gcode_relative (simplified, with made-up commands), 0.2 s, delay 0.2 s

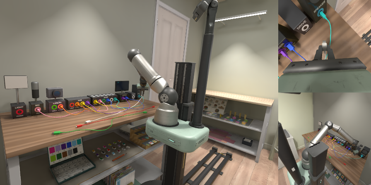R -280 -530 85, -27 -33 -91, -78 63 0, 16. Base. Camera 783 491 364, -70 -70 -17, -71 70 6

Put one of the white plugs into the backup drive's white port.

G91 G1 X0.6 Y-16.7 Z-2.7 A0.2 B0.1 C7.9 S0.0
